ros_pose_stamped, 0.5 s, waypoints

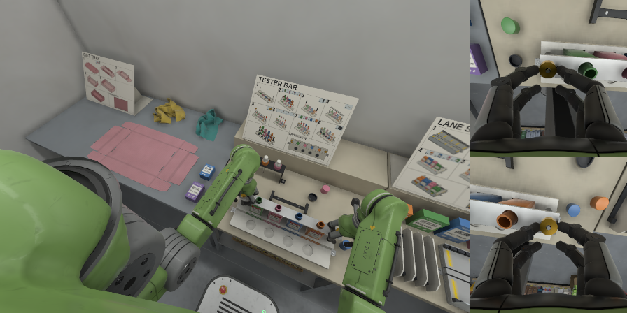R 423 -228 138, 0 0 -100, 17 -99 0, 25, tips 18 -20 147, 18 21 147, -18 20 147, -18 -21 146. L 426 142 139, 0 0 -100, 3 -100 0, 26, tips 19 20 147, 18 -23 147, -18 -20 147, -18 20 147. Base. Camera 100 30 857, 55 24 -80, 40 -92 0
right_pose: {position: {x: 0.4232, y: -0.2284, z: 0.1380}, orientation: {x: -0.996, y: -0.084, z: 0.002, w: 0.001}}
right_gripper: {position: 0.0251}
right_thumb: {thumb_x: 0.0182, thumb_y: -0.0198, thumb_z: 0.1472}
right_index: {index_x: 0.0184, index_y: 0.0214, index_z: 0.1466}
right_middle: {middle_x: -0.0184, middle_y: 0.0201, middle_z: 0.1466}
right_ring: {ring_x: -0.0184, ring_y: -0.0208, ring_z: 0.1464}
left_pose: {position: {x: 0.4263, y: 0.1422, z: 0.1390}, orientation: {x: -1.000, y: -0.017, z: -0.001, w: 0.000}}
left_gripper: {position: 0.0264}
left_thumb: {thumb_x: 0.0188, thumb_y: 0.0195, thumb_z: 0.1470}
left_index: {index_x: 0.0184, index_y: -0.0229, index_z: 0.1468}
left_middle: {middle_x: -0.0184, middle_y: -0.0204, middle_z: 0.1470}
left_ring: {ring_x: -0.0184, ring_y: 0.0201, ring_z: 0.1466}
base: {forward: 0.0000, left: 0.0000, turn_left: 0.000}

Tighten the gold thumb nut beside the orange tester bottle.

right_pose: {position: {x: 0.4275, y: -0.2144, z: 0.1382}, orientation: {x: -0.948, y: 0.318, z: -0.001, w: 0.001}}
right_gripper: {position: 0.0062}
right_thumb: {thumb_x: 0.0180, thumb_y: 0.0019, thumb_z: 0.1370}
right_index: {index_x: 0.0184, index_y: -0.0075, index_z: 0.1337}
right_middle: {middle_x: -0.0184, middle_y: -0.0087, middle_z: 0.1339}
right_ring: {ring_x: -0.0184, ring_y: 0.0071, ring_z: 0.1338}
left_pose: {position: {x: 0.4319, y: 0.1561, z: 0.1389}, orientation: {x: -0.927, y: 0.374, z: 0.000, w: -0.001}}
left_gripper: {position: 0.0052}
left_thumb: {thumb_x: 0.0180, thumb_y: -0.0005, thumb_z: 0.1373}
left_index: {index_x: 0.0184, index_y: 0.0069, index_z: 0.1343}
left_middle: {middle_x: -0.0184, middle_y: 0.0076, middle_z: 0.1336}
left_ring: {ring_x: -0.0184, ring_y: -0.0072, ring_z: 0.1343}
